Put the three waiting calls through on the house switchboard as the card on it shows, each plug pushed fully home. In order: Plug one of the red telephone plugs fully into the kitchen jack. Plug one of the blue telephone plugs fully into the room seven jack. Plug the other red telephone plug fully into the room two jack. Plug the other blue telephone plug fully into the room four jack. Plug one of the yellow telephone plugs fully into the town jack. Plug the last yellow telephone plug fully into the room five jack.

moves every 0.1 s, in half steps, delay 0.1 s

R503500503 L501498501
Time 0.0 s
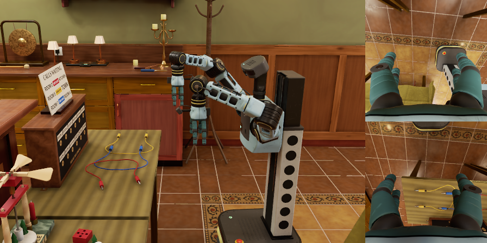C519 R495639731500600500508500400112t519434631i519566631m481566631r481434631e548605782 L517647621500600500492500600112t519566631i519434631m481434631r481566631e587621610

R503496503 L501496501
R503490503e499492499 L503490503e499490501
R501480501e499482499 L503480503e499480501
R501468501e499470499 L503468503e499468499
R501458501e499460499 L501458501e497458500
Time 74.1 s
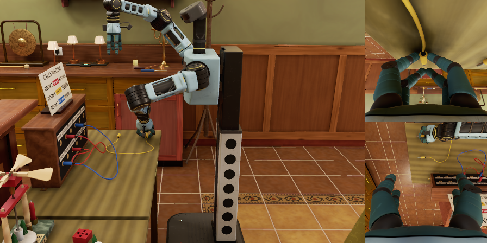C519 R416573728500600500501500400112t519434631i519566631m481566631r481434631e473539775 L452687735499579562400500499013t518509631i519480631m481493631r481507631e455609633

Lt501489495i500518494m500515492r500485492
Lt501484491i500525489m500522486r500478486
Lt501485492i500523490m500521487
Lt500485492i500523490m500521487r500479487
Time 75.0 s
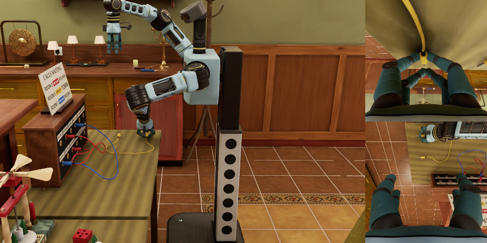C519 R416573728500600500501500400112t519434631i519566631m481566631r481434631e472539775 L451685735499579562400501498009t518507630i519482630m481495630r481505630e455608632

L464434474500462500500t500493498i500513496m500511495r500489495
L443438458500444500500t500494498i500510497m500509496r500491496
L429452450500434500500t500492496i500513495m500511494r500489494
L417468444500430503500t500490495i500516494m500514492r500486492
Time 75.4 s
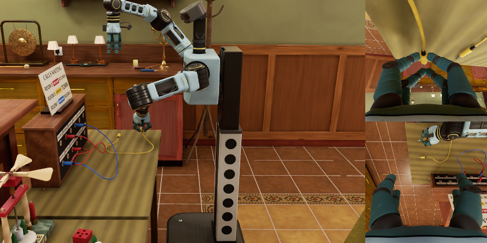C519 R416573728500600500501500400112t519434631i519566631m481566631r481434631e473539776 L442675728482579559405501470010t518508631i519482631m481494630r481505631e458607624

L413478442500428503500t500488494i500518493m500516491r500484491
L413482439500426500500t500487494i500521492m500518490r500482490
L413484439500426500500t500486493i500523490m500520488r500480488
L415482438500426500500i500524490m500521488r500479488
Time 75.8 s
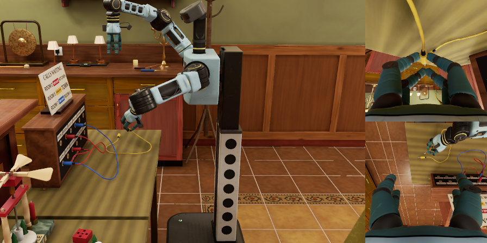C519 R416573728500600500501500400112t519434631i519566631m481566631r481434631e473539775 L426671717459579545427501432009t518508630i519482631m481495630r481505630e462610619

L413484439499426501500e496504507
L413484439499426501500
L412486444499426501500
L409490449499426501500
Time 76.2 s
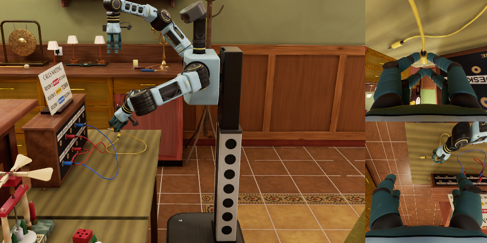C519 R416573728500600500501500400112t519434631i519566631m481566631r481434631e473540775 L410669706443579523463500407009t518508630i519483631m481495630r481505630e461611621

L410494456499430501500
L421500471499448501500
L439504484499470501500
L463504494500486500500
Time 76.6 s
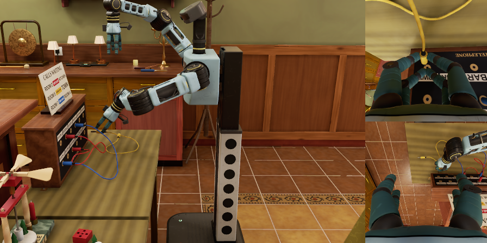C519 R416573728500600500501500400112t519434631i519566631m481566631r481434631e473540775 L395669699439579502496500400009t518508630i519483631m481495630r481505630e458612628

L484502498
Lt500488494i500520491m500518490r500482490
Lt500492497i501513495m500511495r500489495
Lt500494498i501511496m500509496r500491496
